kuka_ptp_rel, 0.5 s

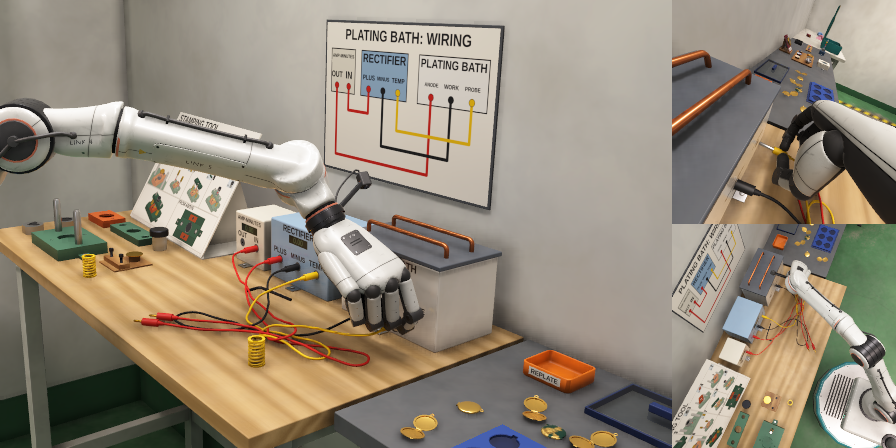R joints 30 42 61 -49 59 68, 730 -475 837, 27 0 -96, -4 -100 -1, 0, tips 25 52 154, 29 78 156, 9 65 89, -15 61 79, -32 59 72. Torso joints 318. Base. Camera -62 -1312 1323, 61 75 -26, 78 -62 2

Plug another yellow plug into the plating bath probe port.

PTP_REL {A1 -0.66, A2 2.84, A3 -4.66, A4 -0.30, A5 2.45, A6 -1.25}
GRIP(0.5)
SET_thumb({thumb_x -0.1, thumb_y -2.4, thumb_z 0.8})
SET_index({index_x -0.8, index_y 2.3, index_z 1.2})
SET_middle({middle_x 0.0, middle_y 0.0, middle_z 0.4})
SET_ring({ring_x 0.3, ring_y 0.9, ring_z -0.2})
SET_little({little_x 0.1, little_y 0.4, little_z 0.0})
